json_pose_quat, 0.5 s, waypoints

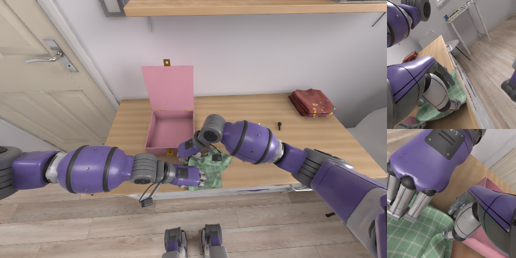R 365 -16 777, 0 -17 -98, 3 98 -17, 34, tips 15 23 124, 21 72 125, 4 71 126, -13 72 122. L 265 -15 777, 0 -18 -98, 3 98 -18, 34, tips 15 -22 124, 21 -71 125, 4 -72 125, -12 -72 122. Base. Head -5 55. Camera 156 -6 1309, 57 -5 -82, -9 -100 0
{"right": {"position": [0.365, -0.016, 0.777], "rotation": [0.002, 0.014, 0.996, -0.087], "gripper": 0.034, "thumb": [0.015, 0.023, 0.124], "index": [0.021, 0.072, 0.125], "middle": [0.004, 0.071, 0.126], "ring": [-0.013, 0.072, 0.122]}, "left": {"position": [0.265, -0.015, 0.777], "rotation": [0.001, 0.014, 0.996, -0.089], "gripper": 0.034, "thumb": [0.015, -0.022, 0.124], "index": [0.021, -0.071, 0.125], "middle": [0.004, -0.072, 0.125], "ring": [-0.012, -0.072, 0.122]}, "base": [0.000, 0.000, 0.000], "head": [-0.086, 0.961]}

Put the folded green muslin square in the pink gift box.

{"right": {"position": [0.360, -0.030, 0.827], "rotation": [0.001, 0.035, 0.999, 0.000], "gripper": 0.037, "thumb": [0.015, 0.020, 0.124], "index": [0.021, 0.074, 0.125], "middle": [0.004, 0.073, 0.126], "ring": [-0.013, 0.074, 0.122]}, "left": {"position": [0.267, -0.007, 0.826], "rotation": [0.000, 0.000, 1.000, 0.001], "gripper": 0.037, "thumb": [0.015, -0.020, 0.124], "index": [0.021, -0.073, 0.125], "middle": [0.004, -0.074, 0.125], "ring": [-0.012, -0.074, 0.122]}}
